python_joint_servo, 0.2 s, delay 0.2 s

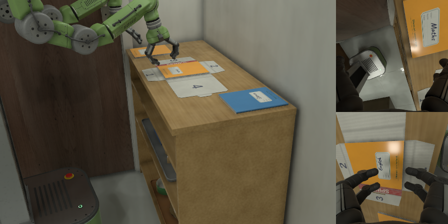R joints -13 8 45 61 130 126 -23, 601 -105 58, 23 -5 -97, -96 17 -24, 55, tips 18 -35 135, 18 36 135, -18 36 136, -18 -36 136. L joints 1 -15 75 52 121 147 -87, 498 201 70, 0 0 -100, 89 -46 0, 126, tips 18 101 127, 18 -102 129, -18 -102 129, -18 101 129. Torso joints 649. Base. Camera 10 -1480 545, 35 83 -44, 91 -42 -5
right.servo_j([-0.221, 0.135, 0.779, 1.067, 2.272, 2.192, -0.400])
right.gripper.move(0.055)
right.move_thumb(0.018, -0.035, 0.135)
right.move_index(0.018, 0.036, 0.135)
right.move_middle(-0.018, 0.036, 0.136)
right.move_ring(-0.018, -0.036, 0.136)
left.servo_j([0.010, -0.260, 1.310, 0.907, 2.113, 2.559, -1.518])
left.gripper.move(0.126)
left.move_thumb(0.018, 0.101, 0.127)
left.move_index(0.018, -0.102, 0.129)
left.move_middle(-0.018, -0.102, 0.129)
left.move_ring(-0.018, 0.101, 0.129)
torso.move(0.649)
base.move(0.000, 0.000, 0.000)

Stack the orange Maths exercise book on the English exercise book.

right.servo_j([-0.222, 0.133, 0.780, 1.069, 2.271, 2.194, -0.400])
right.move_thumb(0.018, -0.036, 0.136)
right.move_index(0.018, 0.035, 0.135)
right.move_middle(-0.018, 0.035, 0.136)
left.servo_j([0.030, 0.077, 1.109, 0.659, 2.284, 2.336, -1.913])
left.move_thumb(0.018, 0.097, 0.130)
left.move_index(0.018, -0.099, 0.131)
left.move_middle(-0.018, -0.099, 0.131)
left.move_ring(-0.018, 0.097, 0.132)
